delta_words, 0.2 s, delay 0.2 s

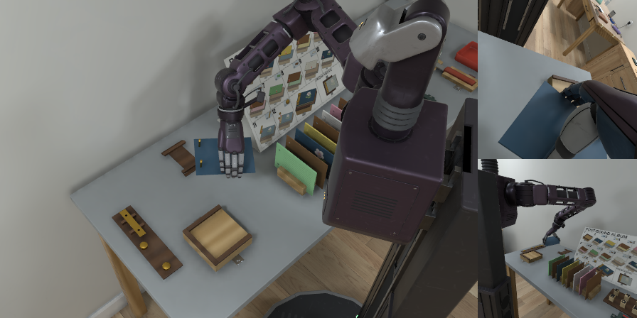R -11 945 804, -6 98 17, 9 17 -98, 81, tips 13 -19 99, 18 96 101, 3 95 103, -11 95 99, -24 87 86. Base. Camera 1895, 0 77 64, 100 0 0

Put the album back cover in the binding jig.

R right 31 up 3 near 18 tipnear 5 ccw 17 tipright 5t498503501i500494503m501497501r500498501 B500500500
